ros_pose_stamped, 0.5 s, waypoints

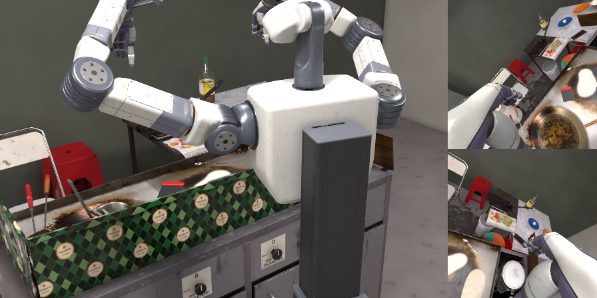R 642 -81 800, 0 0 -100, 100 0 0, 96, tips 15 -12 123, 21 106 124, 4 106 125, -13 107 122, -28 104 102. L 412 397 837, 0 0 -100, -100 0 0, 96, tips 15 12 123, 21 -106 124, 4 -106 125, -13 -107 122, -28 -104 102. Base. Camera -1154 536 1236, 88 -23 -41, -27 -96 -4
right_pose: {position: {x: 0.6419, y: -0.0810, z: 0.7997}, orientation: {x: -0.707, y: -0.707, z: 0.000, w: 0.000}}
right_gripper: {position: 0.0960}
right_thumb: {thumb_x: 0.0150, thumb_y: -0.0120, thumb_z: 0.1231}
right_index: {index_x: 0.0211, index_y: 0.1056, index_z: 0.1242}
right_middle: {middle_x: 0.0040, middle_y: 0.1063, middle_z: 0.1253}
right_ring: {ring_x: -0.0125, ring_y: 0.1067, ring_z: 0.1216}
right_little: {little_x: -0.0281, little_y: 0.1044, little_z: 0.1022}
left_pose: {position: {x: 0.4118, y: 0.3966, z: 0.8367}, orientation: {x: 0.707, y: -0.707, z: -0.001, w: 0.001}}
left_gripper: {position: 0.0960}
left_thumb: {thumb_x: 0.0150, thumb_y: 0.0120, thumb_z: 0.1231}
left_index: {index_x: 0.0211, index_y: -0.1056, index_z: 0.1242}
left_middle: {middle_x: 0.0040, middle_y: -0.1062, middle_z: 0.1253}
left_ring: {ring_x: -0.0126, ring_y: -0.1069, ring_z: 0.1215}
left_little: {little_x: -0.0281, little_y: -0.1044, little_z: 0.1022}
base: {forward: 0.0000, left: 0.0000, turn_left: 0.000}

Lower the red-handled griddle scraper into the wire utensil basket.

right_pose: {position: {x: 0.6423, y: -0.0817, z: 0.7997}, orientation: {x: -0.707, y: -0.707, z: 0.000, w: 0.000}}
left_pose: {position: {x: 0.4121, y: 0.3959, z: 0.8368}, orientation: {x: 0.707, y: -0.707, z: 0.000, w: 0.000}}
base: {forward: 0.0168, left: -0.0489, turn_left: -0.300}
